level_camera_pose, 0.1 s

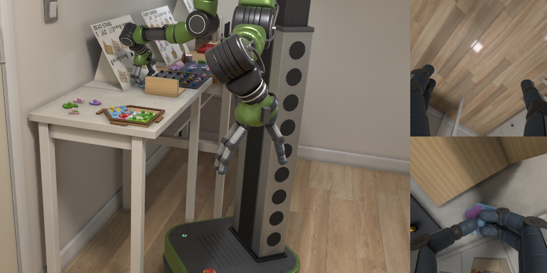R -238 571 2152, 3 100 4, -63 5 -77, 2, tips 0 -10 129, 12 9 131, -12 8 130. L 125 419 983, 0 100 0, 92 0 38, 126, tips 0 75 145, 12 -74 147, -12 -74 147. Base. Camera 589, 2 35 94, 100 -6 0
R440643788503600504437505423002t500500500i500500500m500500500 L531605496500600500592500538126t500500500i500500500m500500500 B500500500

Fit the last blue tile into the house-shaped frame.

R440639788503600504437505423000t500502500i500498499
